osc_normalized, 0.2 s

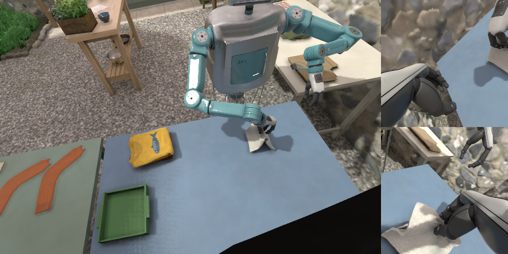R 460 -33 102, 0 0 -100, 1 100 0, 6, tips 14 27 126, 22 48 125, 2 49 127. L 413 208 198, 5 0 -100, -100 7 -5, 36, tips 15 -21 124, 21 -72 125, 4 -73 125. Base. Camera 948 -444 938, -60 4 -80, 23 97 -12

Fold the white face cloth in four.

[0.000, -0.007, 0.107, 0.000, 0.000, 0.000, 1.00, 0.000, 0.000, 0.000, 0.000, 0.000, 0.000, 0.000, 0.000, 0.000, 0.000, 0.000, 0.000, 0.000, 0.000, 0.000, 0.25, 0.000, 0.000, 0.000, 0.000, 0.000, 0.000, 0.000, 0.000, 0.000, 0.000, 0.000, 0.000]
